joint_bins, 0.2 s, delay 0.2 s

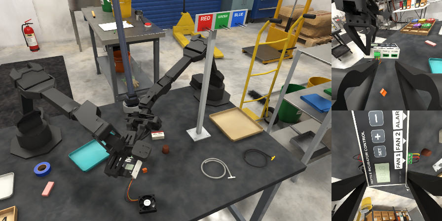R joints 31 28 70 20 71 -18, 485 -144 136, 1 38 -92, -69 67 26, 60. L joints 67 33 79 -77 21 -111, 380 -112 149, 64 -64 -43, -76 -60 -25, 30. Camera 969 -264 742, -72 34 -60, 42 91 2

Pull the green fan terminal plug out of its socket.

128 128 128 128 128 128 213 126 130 125 130 130 125 116
